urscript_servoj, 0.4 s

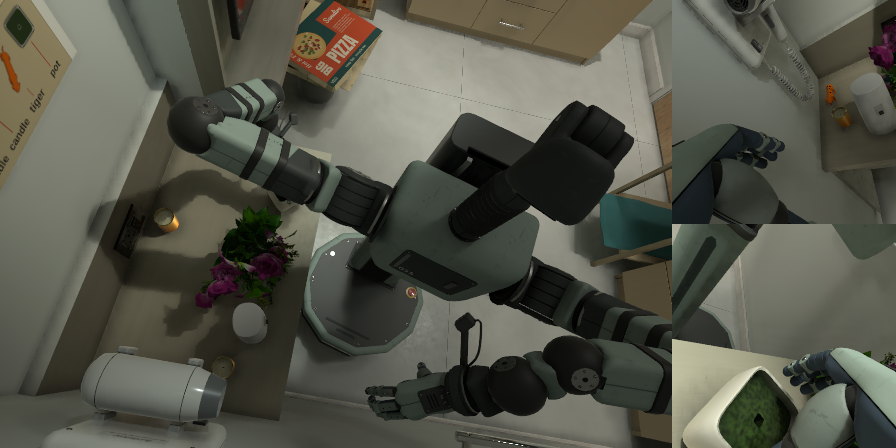R joints 145 60 -119 130 -69 -41 -164, -7 -382 101, 2 0 -100, 51 86 0, 81, tips 13 -12 102, 18 88 104, 3 87 105, -11 87 102. L joints 157 33 70 129 39 -22 -11, 338 -2 357, -11 -13 -99, -77 64 0, 81, tips 13 10 103, 18 -89 104, 3 -89 105, -11 -90 102. Torso joints 682. Base. Camera 391 -196 1007, -37 -2 -93, -42 90 14
servoj([2.5382, 1.0528, -2.0768, 2.2707, -1.1979, -0.7127, -2.8568]) # right
rq_move(0) # right
set_thumb([0.013, -0.012, 0.102]) # right
set_index([0.018, 0.088, 0.104]) # right
set_middle([0.003, 0.087, 0.105]) # right
set_ring([-0.011, 0.087, 0.102]) # right
servoj([2.7356, 0.5720, 1.2193, 2.2456, 0.6753, -0.3913, -0.1921]) # left
rq_move(0) # left
set_thumb([0.013, 0.010, 0.103]) # left
set_index([0.018, -0.089, 0.104]) # left
set_middle([0.003, -0.089, 0.105]) # left
set_ring([-0.011, -0.090, 0.102]) # left
set_torso([0.682])
set_base([0.000, 0.000, 0.0000])

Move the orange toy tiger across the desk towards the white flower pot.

servoj([2.6101, 0.7372, -2.1910, 2.3721, -1.2249, -0.9224, -2.6609]) # right
set_thumb([0.012, -0.017, 0.100]) # right
set_index([0.018, 0.094, 0.102]) # right
set_middle([0.003, 0.094, 0.103]) # right
set_ring([-0.011, 0.095, 0.100]) # right
servoj([2.7367, 0.5734, 1.2197, 2.2462, 0.6756, -0.3925, -0.1917]) # left
